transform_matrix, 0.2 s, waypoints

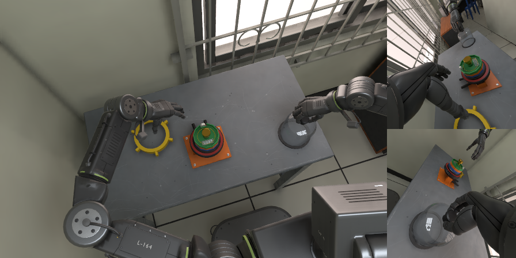R 403 -196 132, -1 0 -100, 38 92 0, 22, tips 13 24 104, 18 59 105, 3 59 105, -10 56 102, -24 58 92. L 504 240 195, -8 -3 -100, -25 97 0, 81, tips 13 10 103, 17 -91 103, 4 -89 105, -11 -89 102, -23 -85 87. Base. Camera 128 219 1044, 37 -5 -93, -29 -96 -6
right matrix: -0.925 0.380 -0.006 0.403 0.380 0.925 0.004 -0.196 0.007 0.002 -1.000 0.132; gripper: 0.022; thumb: 0.013 0.024 0.104; index: 0.018 0.059 0.105; middle: 0.003 0.059 0.105; ring: -0.010 0.056 0.102; little: -0.024 0.058 0.092
left matrix: -0.964 -0.253 -0.083 0.504 -0.252 0.967 -0.027 0.240 0.087 -0.005 -0.996 0.195; gripper: 0.081; thumb: 0.013 0.010 0.103; index: 0.017 -0.091 0.103; middle: 0.004 -0.089 0.105; ring: -0.011 -0.089 0.102; little: -0.023 -0.085 0.087
base: 0.000 0.000 0.000

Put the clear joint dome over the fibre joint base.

right matrix: -0.925 0.380 -0.006 0.403 0.380 0.925 0.003 -0.193 0.006 0.001 -1.000 0.142; gripper: 0.007; thumb: 0.014 0.038 0.100; index: 0.017 0.047 0.102; middle: 0.003 0.055 0.104; ring: -0.010 0.054 0.102; little: -0.023 0.056 0.092
left matrix: -0.769 -0.631 -0.098 0.521 -0.627 0.775 -0.079 0.286 0.125 0.001 -0.992 0.166; thumb: 0.013 0.019 0.098; index: 0.018 -0.099 0.099; middle: 0.003 -0.098 0.101; ring: -0.011 -0.098 0.098; little: -0.023 -0.093 0.082
